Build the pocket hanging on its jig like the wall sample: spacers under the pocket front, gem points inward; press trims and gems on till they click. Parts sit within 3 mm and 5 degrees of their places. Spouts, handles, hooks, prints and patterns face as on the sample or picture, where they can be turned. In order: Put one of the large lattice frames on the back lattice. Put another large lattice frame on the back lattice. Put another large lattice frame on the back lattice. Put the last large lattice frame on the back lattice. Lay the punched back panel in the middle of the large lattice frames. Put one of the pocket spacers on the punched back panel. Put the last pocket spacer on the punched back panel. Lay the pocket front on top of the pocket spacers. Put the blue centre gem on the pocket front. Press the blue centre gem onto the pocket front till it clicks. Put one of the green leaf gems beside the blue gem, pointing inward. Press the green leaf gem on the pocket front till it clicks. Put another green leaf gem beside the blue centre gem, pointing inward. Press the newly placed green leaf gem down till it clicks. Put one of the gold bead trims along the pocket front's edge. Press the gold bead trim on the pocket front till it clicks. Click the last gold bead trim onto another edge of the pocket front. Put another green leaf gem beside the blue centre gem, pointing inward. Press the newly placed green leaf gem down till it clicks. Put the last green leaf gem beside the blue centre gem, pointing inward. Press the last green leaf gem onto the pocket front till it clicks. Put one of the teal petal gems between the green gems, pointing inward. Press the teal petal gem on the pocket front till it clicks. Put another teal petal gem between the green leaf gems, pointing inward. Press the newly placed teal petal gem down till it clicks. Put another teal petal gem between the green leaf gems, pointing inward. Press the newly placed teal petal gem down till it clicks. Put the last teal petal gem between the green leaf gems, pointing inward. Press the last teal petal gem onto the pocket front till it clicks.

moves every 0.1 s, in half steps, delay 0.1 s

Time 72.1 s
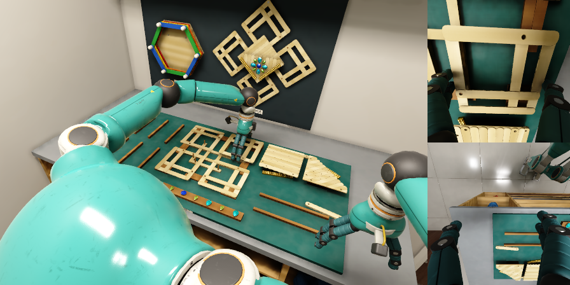C537 R582631326500600500406500535126t500425646i512574647m488574647e575579252 L535668464499600499543501590126t500583641i512419642m488418642e464598445

L500508500
L500508500
L500510498
L500508498
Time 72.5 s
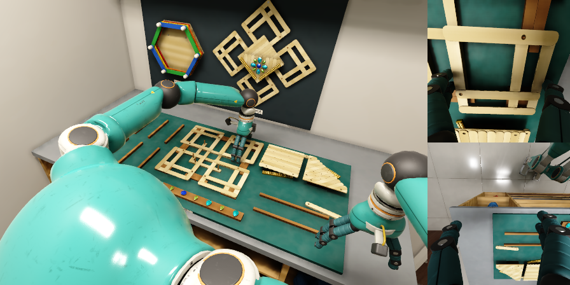C537 R582631326500600500406500535126t500425646i512574647m488574647e575579252 L535670464500600499543501590126t500583641i512419641m488418642e464599445

L500508500
L500508500
L500500500
hold
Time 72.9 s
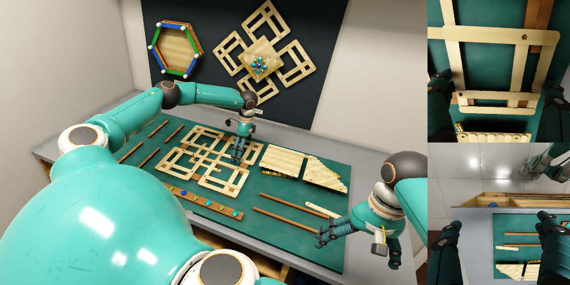C537 R581631326500600500406500535126t500425646i512574647m488574647e575579252 L535671464500600499543501590126t500583641i512419641m488418642e464600445

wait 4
Li500504502m500502501
Lt500498501i500501501m500501501
Lt500501500i500499500m500499500
L500500500t500502499i500498499m500498499
Lt500503498i500497498m500497498
hold
Li500500499m500498498
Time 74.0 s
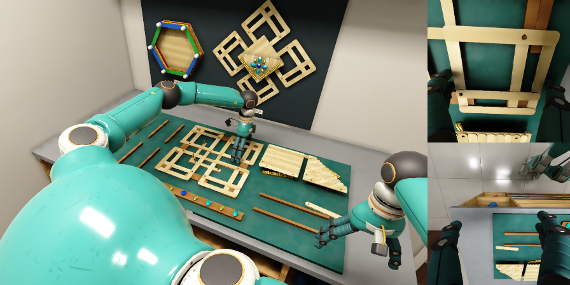C537 R582631326500600500406500535126t500425646i512574647m488574647e575579252 L535671464499600499543501590126t500585639i512416640m488416641e464600445

Lt500502499i500500499
Lt500502499i500499500m500499499
Li500497499m500498499
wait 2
L500490500
L500476500
L500456500
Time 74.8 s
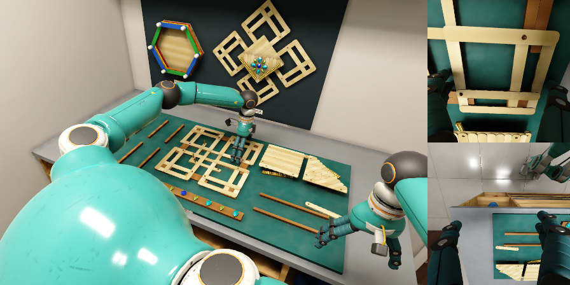C537 R582631326500600500406500535126t500425646i512574647m488574647e575579252 L535670464499600499543501590126t500588638i512414639m488413639e464599445

L496438499
L474424494
L450422490500498500500
L421438483
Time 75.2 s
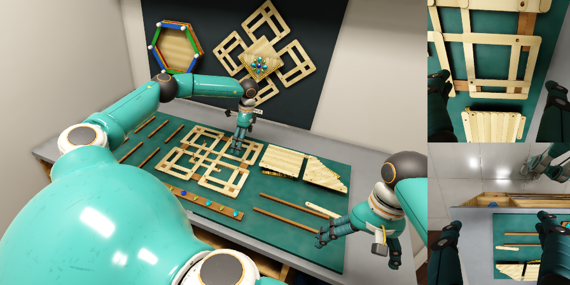C537 R582631326500600500406500535126t500425646i512574647m488574647e575579252 L534660464500600499543501590126t500588638i512414639m488413639e461592446

L401458477500500500500
L393468476
L392468474
L392468474
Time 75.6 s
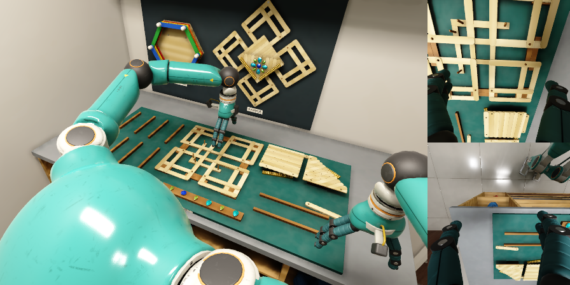C537 R582631326500600500406500535126t500425646i512574647m488574647e575579252 L516647460500600500542500591126t500588638i512414639m488413639e439584452

L393468475e393474494
L393468476
L392468474
L395466475500500500500
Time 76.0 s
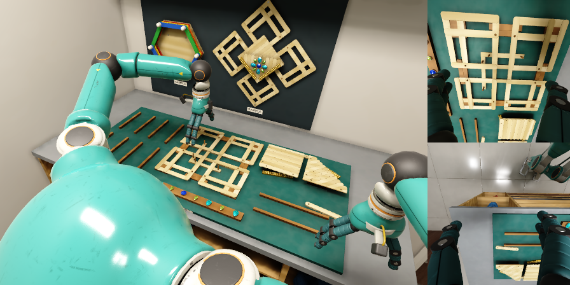C537 R582631326499600500406499535126t500425646i512574647m488574647e575579252 L489640453500600500542500591126t500588638i512414639m488413639e415579451

L400468478
L413474481
L430480485
L454486489
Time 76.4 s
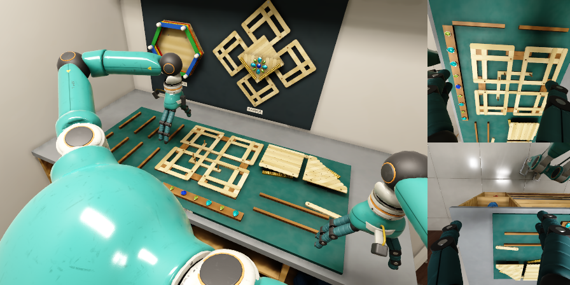C537 R581631326500600500406500535126t500425646i512574647m488574647e575579252 L468633448501600500542499591126t500588638i512414639m488413639e393578444

L474492494
L487496497
L496498499500500502500
L500500500
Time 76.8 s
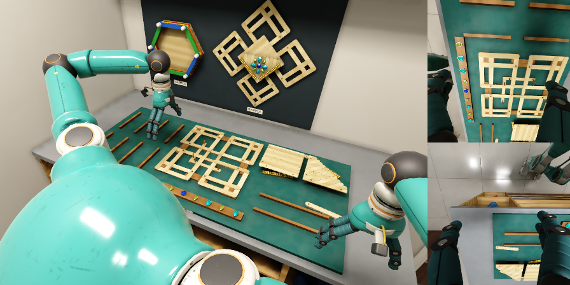C537 R582631326500600500406500535126t500425646i512574647m488574647e575579252 L461631446501600500542500591126t500588638i512414639m488413639e386578440

hold
hold
B500498506
B500495516
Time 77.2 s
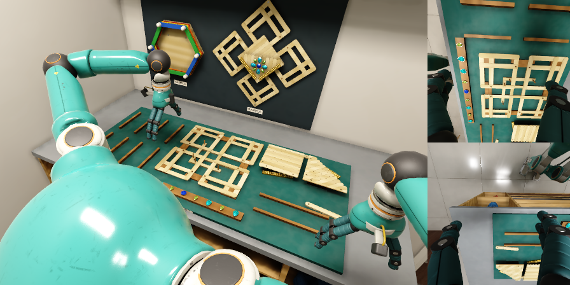C537 R582631326500600500406500535126t500425646i512574647m488574647e575579252 L461631446500600500542500591126t500588638i512414639m488413639e386578441

B499491527
B499487537
B499483547
B499480556
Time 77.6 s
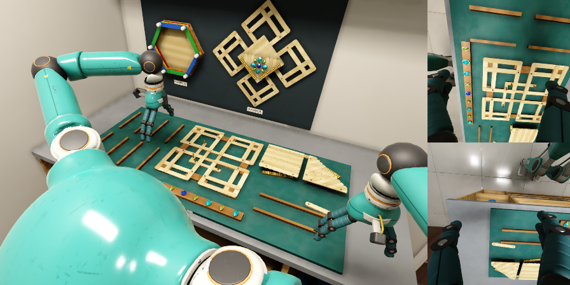C537 R583631333500600500404500528126t500425646i512574647m488574647e582579258 L453631444500600500535500594126t500588638i512414639m488413639e380578433

B499478563
B499476570
B500475575
B500473577
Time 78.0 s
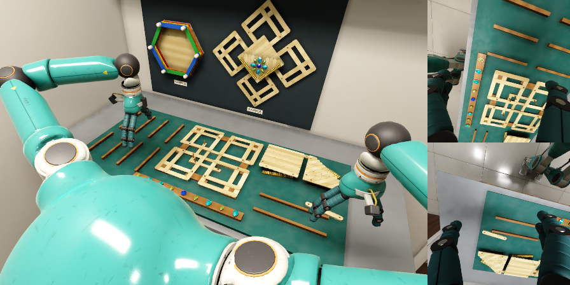C537 R584631351500600500400500509126t500425646i512574647m488574647e598579277 L436631435500600500517500599126t500588638i512414639m488413639e366578410

B499473578
B499473578
B500474576
B500475573
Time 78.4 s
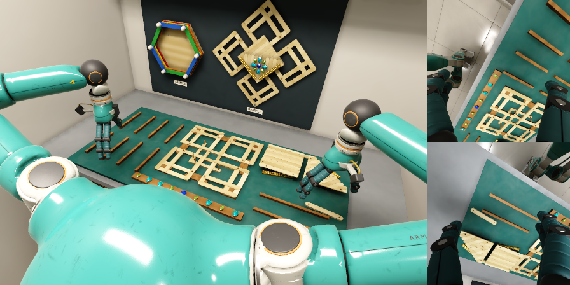C537 R581631373500600500401500486126t500425646i512574647m488574647e612579305 L418631420500600500494500600126t500588638i512414639m488413639e355578379

B499477567
B499479561
B499482553
B499485544
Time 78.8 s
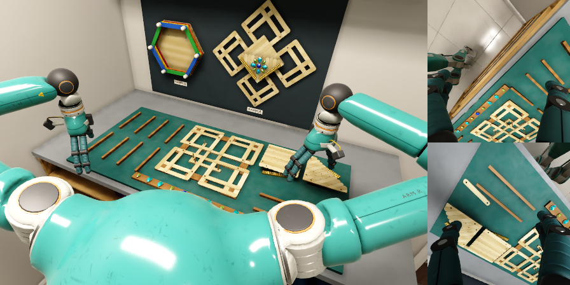C537 R575631391500600500406500466126t500425646i512574647m488574647e619579331 L405631404500600500473500596126t500588638i512414639m488413639e352578351

B499488534
B500492524
B500496513
hold
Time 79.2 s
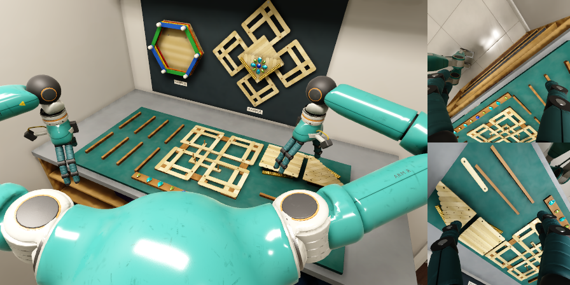C537 R570631400500600500410500456126t500425646i512574647m488574647e620579345 L400631395500600500463500593126t500588638i512414639m488413639e353578336

hold
hold
hold
hold
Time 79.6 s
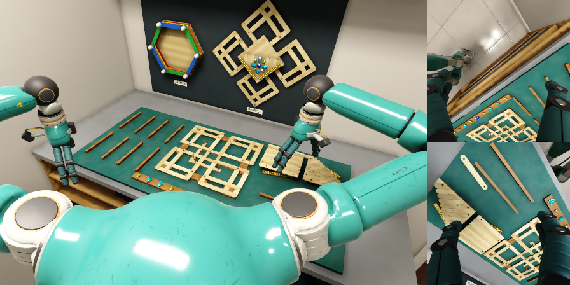C537 R569631401500600500411500455126t500425646i512574647m488574647e620579346 L399631393500600500462500592126t500588638i512414639m488413639e353578335

E492500
E471500
E439500
E406500
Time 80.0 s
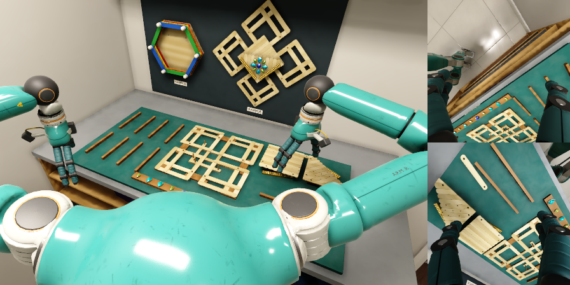C537 R569631401500600500411500455126t500425646i512574647m488574647e620579346 L399631393500600500462500592126t500588638i512414639m488413639e353578335

E379500
E366500
E366500
E381500
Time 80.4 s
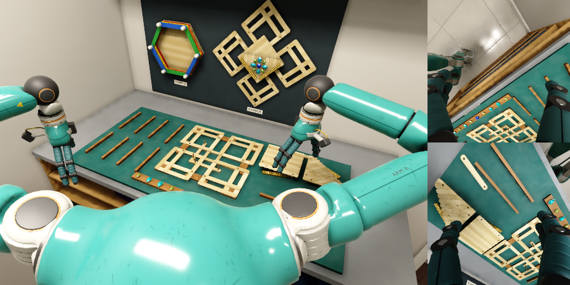C537 R569631401500600500411500455126t500425646i512574647m488574647e620579346 L399631393500600500462500592126t500588638i512414639m488413639e353578335

E409500
E445500
hold
hold
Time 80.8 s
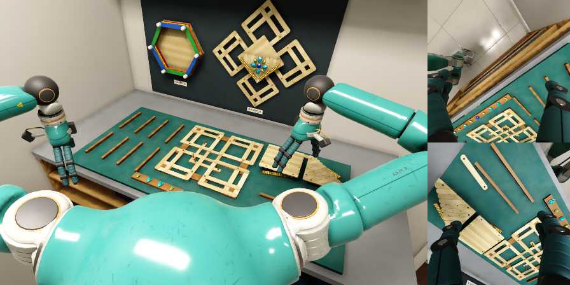C537 R569631401500600500411500455126t500425646i512574647m488574647e620579346 L399631393500600500462500592126t500588638i512414639m488413639e353578335

hold
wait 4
Rt500495498i500505498m500505498
Rt500486492i500514493m500514493
Rt500478485i500523486m500523486
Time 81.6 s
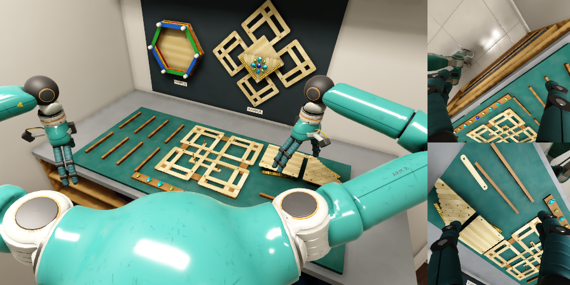C537 R569631401500600500411500455126t500423645i512576646m488576646e620579346 L399631393500600500462500592126t500588638i512414639m488413639e353578335

Rt500478482i500524484m500524484
Rt500484486
Rt500492492
Ri500504497m500504497
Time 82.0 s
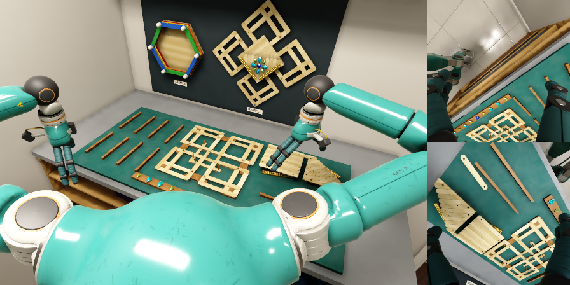C537 R569631401500600500411500455126t500401629i512599632m488599632e620579346 L399631393500600500462500592126t500588638i512414639m488413639e353578335

hold
Rt500504504i500496503m500496503
R501504508500498500500t500512510i500486508m500486508
R501508519500494500500t500512510
R502518536500488500500t500505505i500490506m500490506
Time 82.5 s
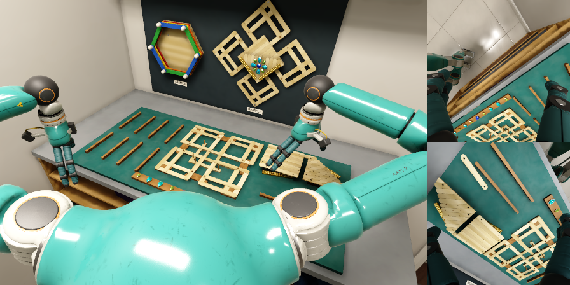C537 R569631402500600500411500454126t500402629i512598632m488598632e620579346 L399631393500600500462500592126t500588638i512414639m488413639e353578335

R502526553500478500500t500504504i500497502m500497502
R504534572502464499500t500502501i500497502m500497502
R504540587502454499500t500503502i500499501m500499501
R505544595502448499500
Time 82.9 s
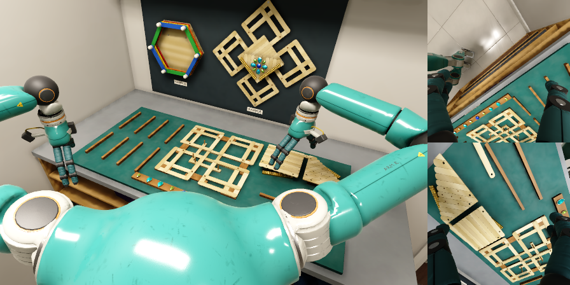C537 R570636413499600499420499440126t500410636i512588638m488588638e617582355 L399631393500600500462500592126t500588638i512414639m488413639e353578335

R505544597502446499500
R506544588504452498500e467526561
R504544574504462498500e469520552
R502544553504478498500
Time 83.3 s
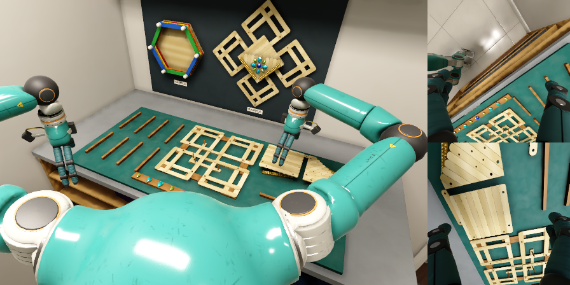C537 R571646433499600499448499414126t500411637i512588638m488588638e611589370 L399631393500600500462500592126t500588638i512414639m488413639e353578335

R502544532502490499500
R501536513
R500524504
R500512500
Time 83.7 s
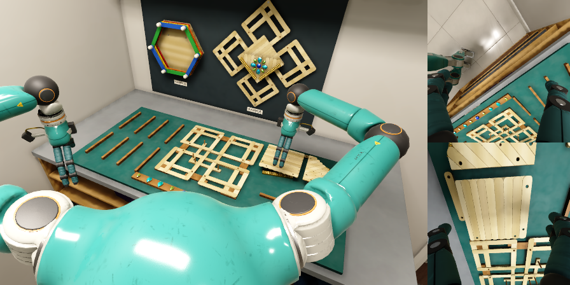C537 R571655441500600499458499409126t500411637i512588638m488588638e607593375 L399631393500600500462500592126t500588638i512414639m488413639e353578335

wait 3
R500500500
hold
hold
R501506502
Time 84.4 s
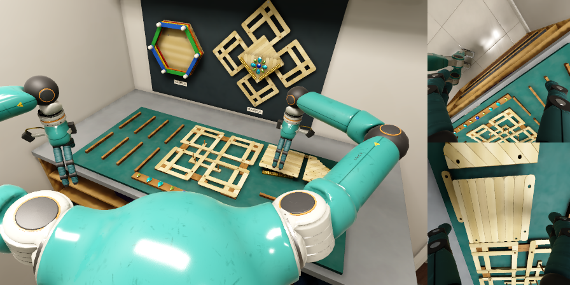C537 R571657441500600500458500409126t500411637i512588638m488588638e607594375 L399631393500600500462500592126t500588638i512414639m488413639e353578335

R502514504499500498500
R503526503498498496500
R504534505498498496500
R504534505
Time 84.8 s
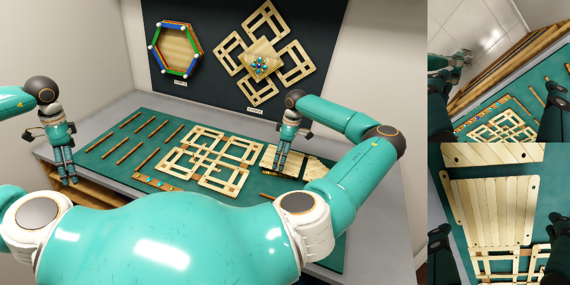C537 R571661441501600499459500409126t500411637i512588638m488588638e607595376 L399631393500600500462500592126t500588638i512414639m488413639e353578335

R502528504
R500522500
R500516500
R500508500
